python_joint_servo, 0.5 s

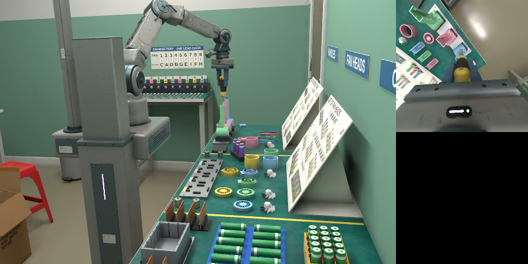R joints 5 44 -40 80 29 67 166, 573 -292 1054, -1 0 -100, 58 82 0, 31. Torso joints 584. Base. Camera -1285 -548 1285, 95 20 -24, 20 -98 -4
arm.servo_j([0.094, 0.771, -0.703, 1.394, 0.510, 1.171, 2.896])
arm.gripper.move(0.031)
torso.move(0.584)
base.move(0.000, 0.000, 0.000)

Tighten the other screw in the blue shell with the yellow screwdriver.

arm.servo_j([0.210, 0.720, -0.507, 1.379, 0.350, 1.142, 2.074])
arm.gripper.move(0.000)
